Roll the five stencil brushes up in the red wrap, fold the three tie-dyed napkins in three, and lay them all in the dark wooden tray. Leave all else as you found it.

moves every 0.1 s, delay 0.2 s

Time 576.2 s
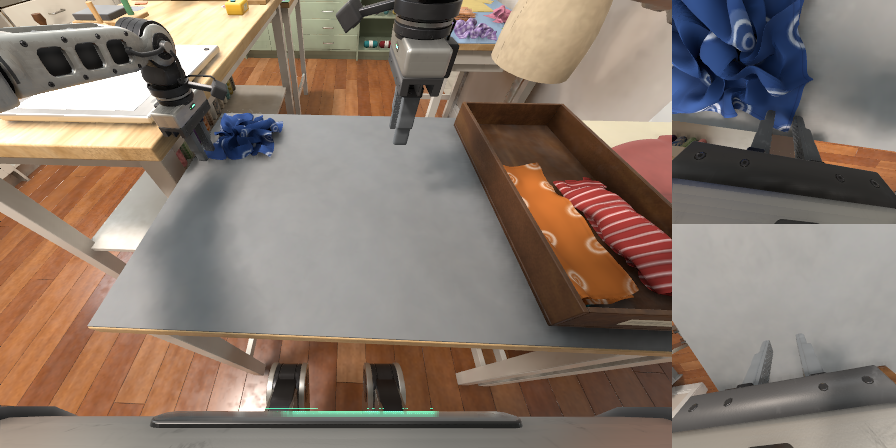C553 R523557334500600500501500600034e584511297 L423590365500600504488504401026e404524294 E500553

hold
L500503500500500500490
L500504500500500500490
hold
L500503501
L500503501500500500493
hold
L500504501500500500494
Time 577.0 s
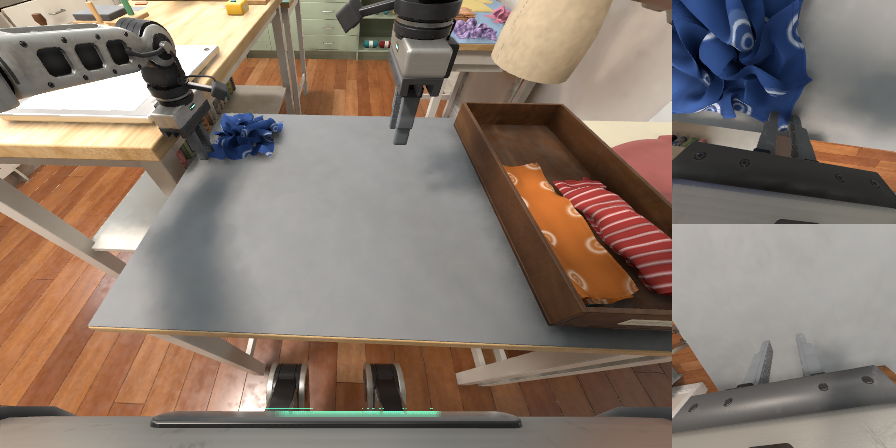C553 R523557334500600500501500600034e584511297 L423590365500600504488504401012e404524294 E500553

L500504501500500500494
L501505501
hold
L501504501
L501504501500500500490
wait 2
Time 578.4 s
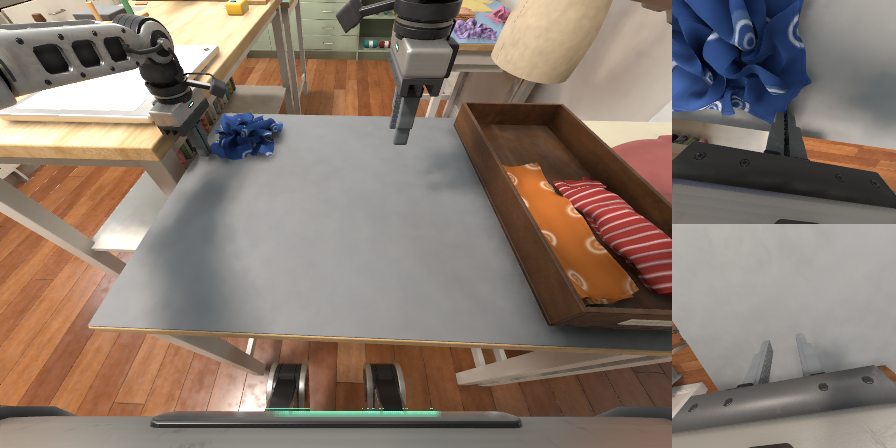C553 R523557334500600500501500600034e584511297 L422589365500600505488505401003e403524294 E500553

R500500500500500508500 L502496501499501498500
R500500500500500509500 L502491500499501498500
R500500499500500509500 L502488499499500497500
R500500498500500509500 L503483500499500496500
R500500499500500509500 L503480500499499496500
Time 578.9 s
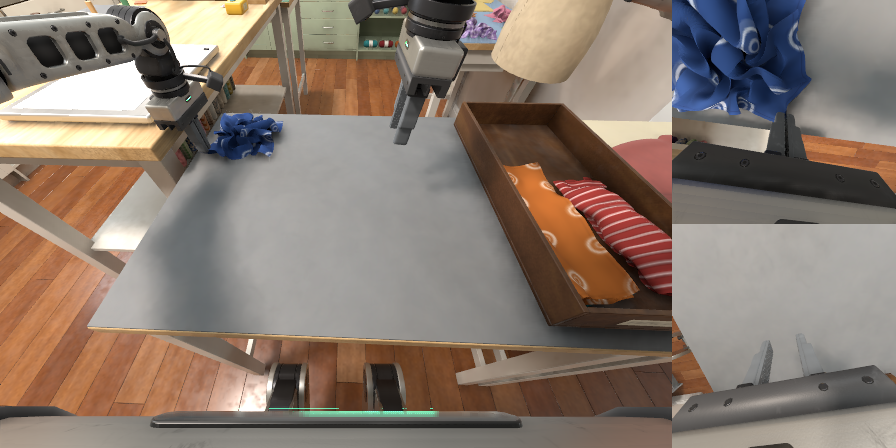C553 R523557333487599500501500600034e590513295 L423585365504600503487504401002e404523294 E500553

R499500499500500509500 L504478500499499496500
R499500498501500509500 L505477499499499496500
R500500498500500509500 L507475499500499496500
R500499499500500509500 L507473500500499496500
R500499499500500509500 L507473499499499496500
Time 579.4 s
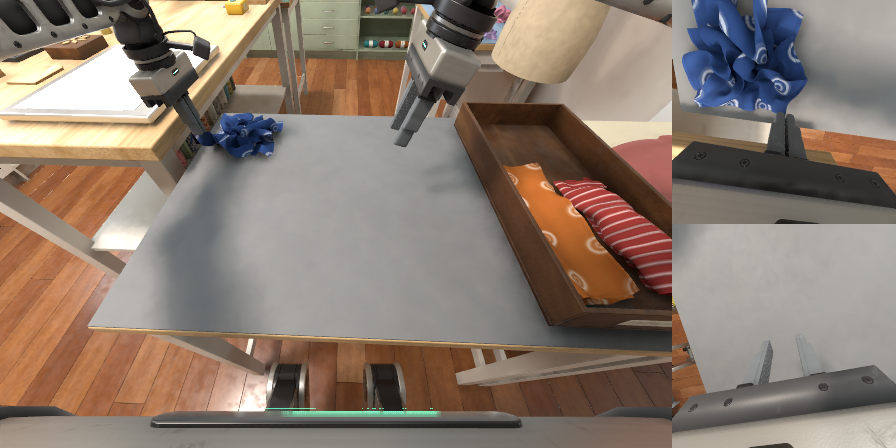C553 R523557332470595500501500600034e597518292 L426572365511599502489504401002e404519293 E500553

R500500498500500509500 L508473499499499496500
R499500498500500509500 L508475499499499496500
R499500498500500509500 L509475499499500496500
R500500498500500509500 L509476499499500497500
R500500498500500509500 L509476498500499498500
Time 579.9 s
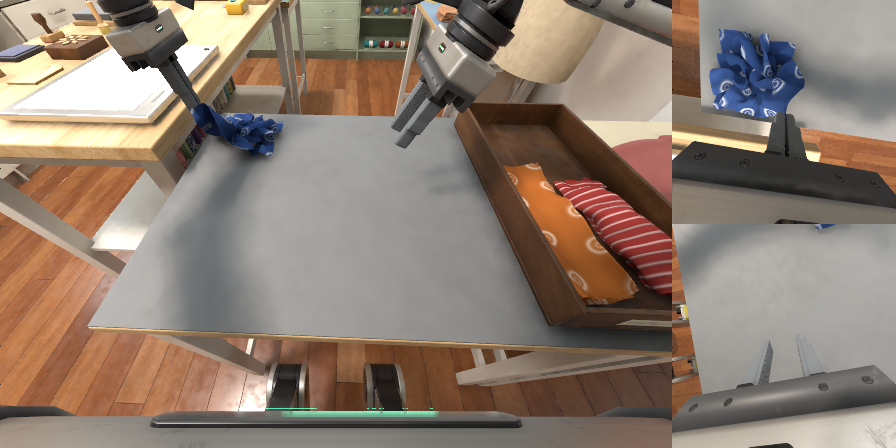C553 R522556332454589501501500600034e603523288 L430558364519598501491503400002e406514294 E500553

R500500498500501509500 L510476497500499497500
R499500498500501509500 L510477496499500497500
R500500498501500509500 L511477495499500498500
R500500498500500509500 L512477494500499498500
R500499498500500509500 L512476493500499497500
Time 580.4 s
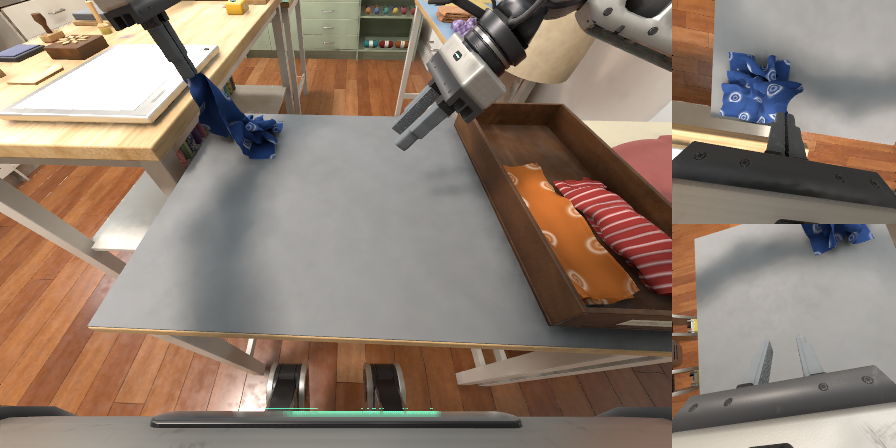C553 R522556330439580501502500600034e609528283 L436544363523597500492502400002e409508294 E500553

R499499499500500509500 L512477493499500497500
R499500499500500509500 L513478492499500497500
R500500498500500509500 L513478492
R500500498500500509500 L512478491499499498500
R500500498501500509500 L513479491499499497500e503488496
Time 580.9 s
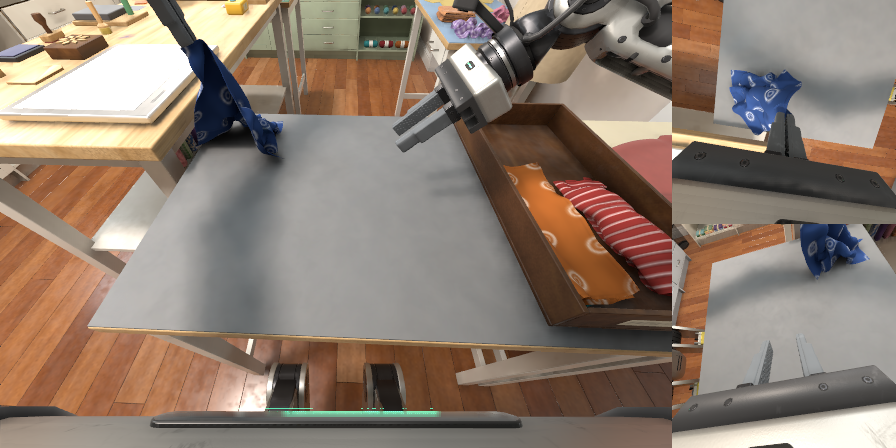C553 R522556330427568501502500600034e612533279 L443531358528596500493502400002e411503293 E500553

R500500498501500509500 L513480492500500497500
R500500498500500509500 L512481492500500497500
R499500499500500509500 L512482491499500497500
R499500499500500509500 L512484492499499498500
R500499499500500509500 L512484492500499498500
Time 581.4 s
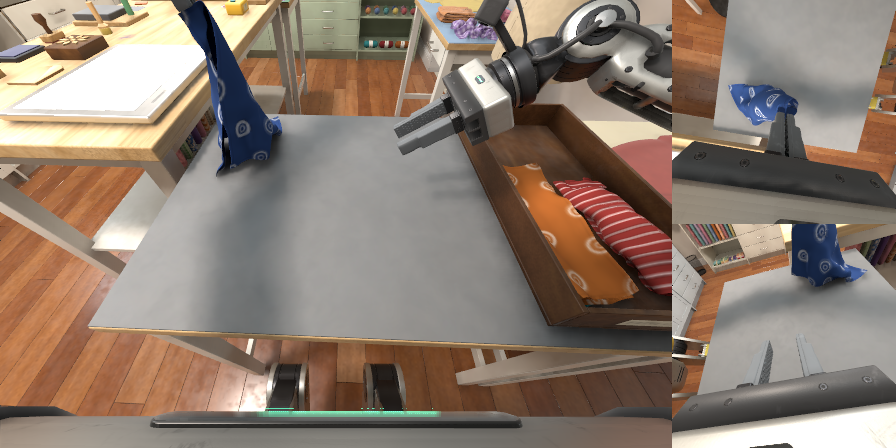C553 R522556329416554502502500600034e615537274 L450520354533594499494501400002e413498291 E500553

R500499499500500509500 L512484491500500498500
R500500499500500509500 L512485490
R500500499500500509500 L513485490499499499500
R500500499500500509500 L514485490499499498500
R500500500500500509500 L514485489
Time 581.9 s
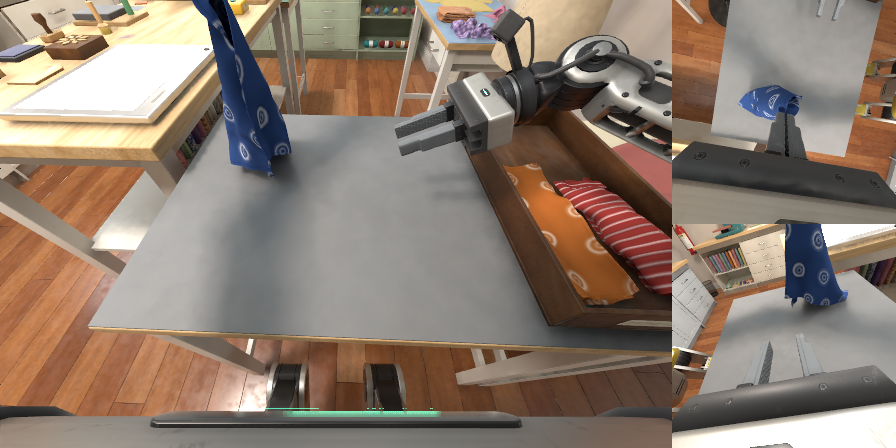C553 R522556328408539502502500600034e617542271 L457512349536593499495501400002e414494290 E500553

L513485489500500499500
R500500500500500502500 L513486489
Re501497500 L513487489500499498500
L513487489
L511488489
